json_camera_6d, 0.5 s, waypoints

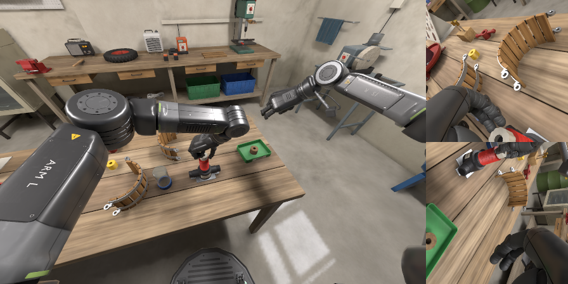R 259 -120 606, 4 19 98, -97 22 -1, 50, tips 15 14 124, 24 79 125, 6 79 125, -10 40 66, -22 39 60. L -37 53 568, 0 70 72, 98 15 -15, 35, tips 15 -22 124, 24 -71 125, 6 -72 125, -10 -41 66, -22 -40 59. Base. Head -4 42. Camera 587, 0 -70 -71
{"right": {"position": [0.259, -0.120, 0.606], "rotation": [0.221, 0.955, -0.197, -0.975, 0.223, -0.008], "gripper": 0.050, "thumb": [0.015, 0.014, 0.124], "index": [0.024, 0.079, 0.125], "middle": [0.006, 0.079, 0.125], "ring": [-0.010, 0.040, 0.066], "little": [-0.022, 0.039, 0.060]}, "left": {"position": [-0.037, 0.053, 0.568], "rotation": [0.213, -0.699, 0.682, 0.977, 0.153, -0.148], "gripper": 0.035, "thumb": [0.015, -0.022, 0.124], "index": [0.024, -0.071, 0.125], "middle": [0.006, -0.072, 0.125], "ring": [-0.010, -0.041, 0.066], "little": [-0.022, -0.040, 0.059]}, "base": [0.000, 0.000, 0.000], "head": [-0.077, 0.739]}

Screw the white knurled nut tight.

{"right": {"position": [0.258, -0.120, 0.606], "rotation": [0.221, 0.955, -0.196, -0.975, 0.223, -0.008], "gripper": 0.050, "thumb": [0.015, 0.014, 0.124], "index": [0.024, 0.079, 0.125], "middle": [0.006, 0.079, 0.125], "ring": [-0.010, 0.040, 0.066], "little": [-0.021, 0.039, 0.059]}, "left": {"position": [-0.037, 0.053, 0.568], "rotation": [0.213, -0.700, 0.682, 0.977, 0.153, -0.148], "gripper": 0.010, "thumb": [0.016, -0.036, 0.122], "index": [0.023, -0.060, 0.124], "middle": [0.006, -0.061, 0.123], "ring": [-0.010, -0.041, 0.064], "little": [-0.021, -0.040, 0.057]}, "base": [0.000, 0.000, 0.000], "head": [-0.077, 0.739]}
